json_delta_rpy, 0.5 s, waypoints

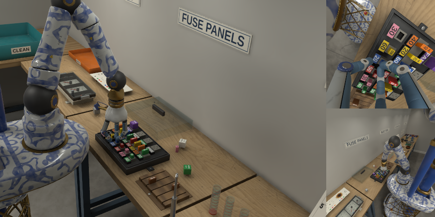R 335 -21 71, 1 0 -100, 100 -1 1, 12, tips 0 -28 146, 6 3 145, -6 4 145. Base. Camera -241 -1103 874, 52 71 -48, 82 -56 7

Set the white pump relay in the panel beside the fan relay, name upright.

{"arm": {"position": {"x": 43.2, "y": -17.7, "z": 18.4}, "rotation": {"roll": 0.0, "pitch": 0.1, "yaw": 6.7}, "grip": 0.37, "thumb": {"thumb_x": 0.0, "thumb_y": -12.9, "thumb_z": 0.0}, "index": {"index_x": 21.9, "index_y": 12.7, "index_z": 1.3}, "middle": {"middle_x": -21.9, "middle_y": 12.2, "middle_z": 1.3}}, "base": {"forward": 0.1, "left": 0.0, "turn_left": 0.0}}
